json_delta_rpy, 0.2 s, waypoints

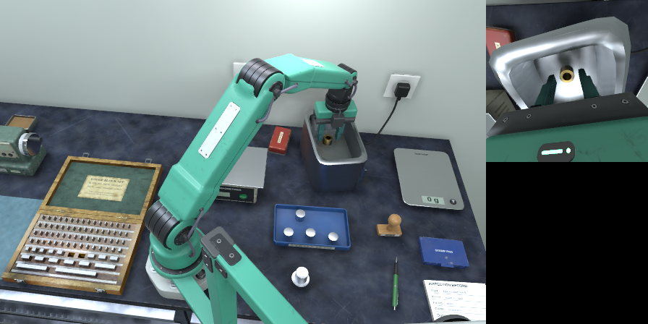R 559 46 987, 0 0 -100, 83 -56 0, 43. Camera -142 -418 1805, 40 51 -76, 78 -62 0

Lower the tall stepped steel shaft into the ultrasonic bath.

{"arm": {"position": {"x": -5.8, "y": -4.2, "z": 55.2}}}
